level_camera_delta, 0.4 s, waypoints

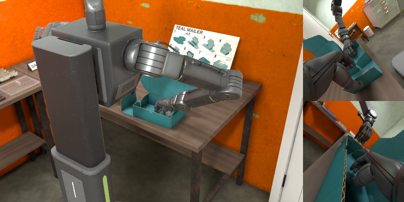R 10 859 1314, -23 94 26, -63 -34 70, 18, tips 13 25 104, 17 56 106, 3 56 106, -11 56 102, -23 58 92. L -152 792 1417, 18 98 -11, -84 21 51, 44, tips 12 -11 104, 18 -67 106, 3 -68 105, -11 -68 102, -23 -70 92. Base. Camera 879, -2 51 86, 100 3 0

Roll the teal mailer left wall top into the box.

R501505499500500500519t499480502i500500499m500500500r500500500l500500500 L502521503500500500484t500490500i500510500m500508500r500510500l500508500 B500500500
